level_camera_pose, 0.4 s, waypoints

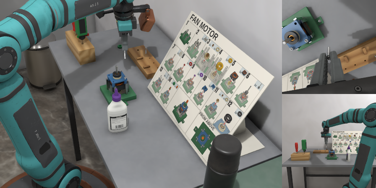R -59 725 1197, 1 100 1, -15 0 99, 8. Camera 889, 0 62 78, 100 0 0
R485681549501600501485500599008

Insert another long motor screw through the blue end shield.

R472679532500600500509500600000
